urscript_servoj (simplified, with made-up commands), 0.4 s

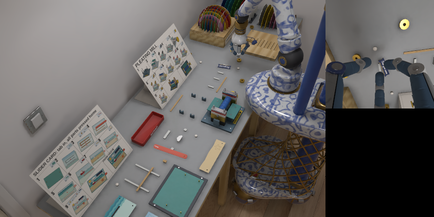R joints 24 19 -3 129 2 33 -82, 366 -154 121, -1 1 -100, 60 80 0, 25, tips 0 -27 145, 15 9 143, -15 8 143. Torso joints 580. Base. Camera -139 1261 1290, 42 -54 -73, -84 -53 -9
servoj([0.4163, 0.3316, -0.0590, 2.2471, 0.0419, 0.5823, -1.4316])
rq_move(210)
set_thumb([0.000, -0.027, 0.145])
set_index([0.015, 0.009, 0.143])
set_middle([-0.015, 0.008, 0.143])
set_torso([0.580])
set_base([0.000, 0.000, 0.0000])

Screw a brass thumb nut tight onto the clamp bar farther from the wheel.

servoj([0.5566, 0.5625, -0.0766, 2.0812, 0.0855, 0.5059, -1.5033])
rq_move(183)
set_thumb([0.000, -0.028, 0.147])
set_index([0.024, 0.014, 0.147])
set_middle([-0.025, 0.014, 0.147])
set_base([0.000, 0.000, -0.0001])
